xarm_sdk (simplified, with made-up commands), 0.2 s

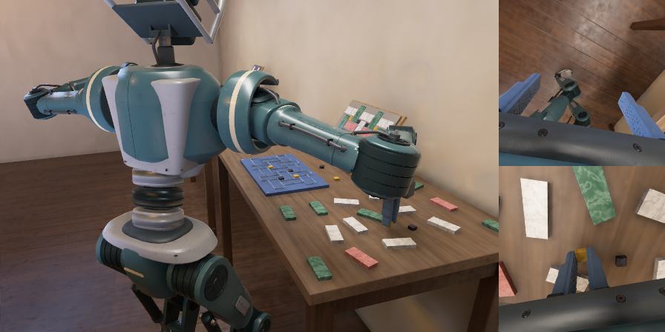R 223 -498 35, 0 -1 -100, 93 -37 0, 15. L 293 411 152, 0 0 -100, 86 -50 0, 110. Base. Camera -614 -585 485, 81 47 -36, 49 -87 -3
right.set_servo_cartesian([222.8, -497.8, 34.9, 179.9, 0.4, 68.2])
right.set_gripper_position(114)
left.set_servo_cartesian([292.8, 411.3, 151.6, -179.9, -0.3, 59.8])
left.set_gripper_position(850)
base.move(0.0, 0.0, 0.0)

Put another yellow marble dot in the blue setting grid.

right.set_servo_cartesian([240.9, -461.2, 48.9, 179.9, 0.4, 66.2])
right.set_gripper_position(0)
left.set_servo_cartesian([293.0, 411.4, 151.4, -179.9, -0.2, 59.8])
base.move(-0.1, 0.1, 0.0)
